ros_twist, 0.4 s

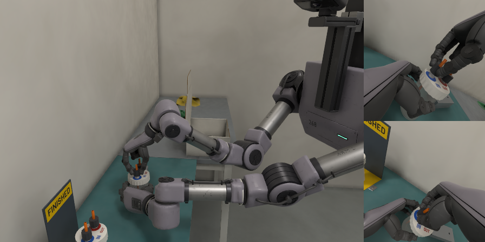R 667 -162 145, 0 2 -100, 91 -41 -1, 15, tips 15 32 124, 22 62 125, 5 62 125, -12 43 56, -28 40 51. L 659 -180 73, -27 -92 -28, -96 28 -1, 56, tips 15 -13 124, 24 -84 125, 5 -85 125, -14 -84 121, -34 -77 109. Base. Camera 732 624 594, -25 -91 -33, -96 27 0

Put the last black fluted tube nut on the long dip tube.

right_twist: {linear: {x: 0.003, y: 0.001, z: -0.001}, angular: {x: -0.01, y: 0.00, z: -1.68}}
right_gripper: {position: 0.000}
right_thumb: {thumb_x: 0.000, thumb_y: 0.000, thumb_z: 0.000}
right_index: {index_x: 0.000, index_y: 0.000, index_z: 0.000}
right_middle: {middle_x: 0.000, middle_y: 0.000, middle_z: 0.000}
right_ring: {ring_x: 0.000, ring_y: 0.000, ring_z: 0.000}
right_little: {little_x: 0.000, little_y: 0.000, little_z: 0.000}
left_twist: {linear: {x: 0.000, y: 0.000, z: 0.000}, angular: {x: 0.00, y: 0.00, z: 0.00}}
left_gripper: {position: 0.041}
left_thumb: {thumb_x: 0.000, thumb_y: 0.000, thumb_z: 0.000}
left_index: {index_x: 0.000, index_y: 0.000, index_z: 0.000}
left_middle: {middle_x: 0.000, middle_y: -0.002, middle_z: 0.000}
left_ring: {ring_x: 0.000, ring_y: 0.000, ring_z: 0.000}
left_little: {little_x: 0.000, little_y: 0.000, little_z: 0.000}
cmd_vel: {linear: {x: 0.000, y: 0.000}, angular: {z: 0.000}}
